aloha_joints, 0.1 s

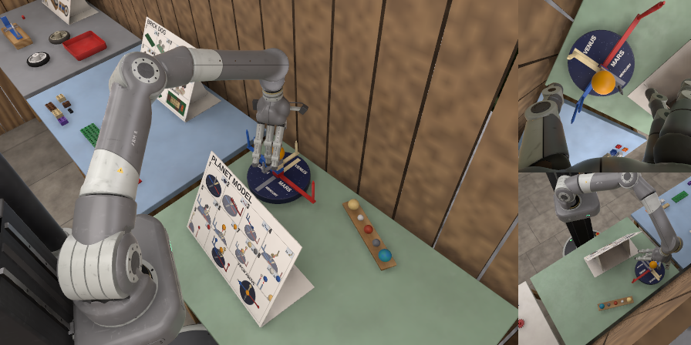R joints -71 68 -51 71 28 80 120, 544 457 949, -3 -5 -100, -58 -81 6, 151, tips 0 -88 178, 30 125 157, 0 86 179, -30 123 159. Torso joints 860. Base. Camera 267 -456 1881, 15 65 -75, 94 -32 -9
[-1.235, 1.182, -0.896, 1.237, 0.485, 1.398, 2.098, 0.99, 0.000, -0.088, 0.178, 0.030, 0.125, 0.157, 0.000, 0.086, 0.179, -0.030, 0.123, 0.159, 0.860, 0.000, 0.000, 0.000]

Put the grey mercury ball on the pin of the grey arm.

[-1.235, 1.182, -0.896, 1.237, 0.485, 1.398, 2.098, 1.00, 0.000, -0.093, 0.176, 0.030, 0.124, 0.158, 0.000, 0.090, 0.178, -0.030, 0.126, 0.156, 0.860, 0.000, 0.000, 0.000]
